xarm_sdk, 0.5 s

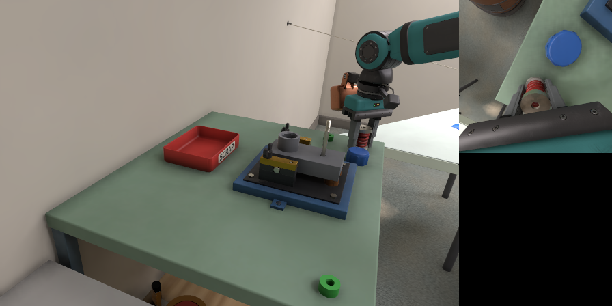R 691 -197 866, 0 0 -100, 51 86 0, 39. Camera 467 611 1190, 56 -71 -43, -77 -63 4
arm.set_servo_cartesian([690.9, -197.2, 866.3, -179.9, 0.1, 149.4])
arm.set_gripper_position(305)

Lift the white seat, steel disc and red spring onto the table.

arm.set_servo_cartesian([690.8, -196.5, 865.0, -179.8, 0.1, 149.4])
arm.set_gripper_position(429)
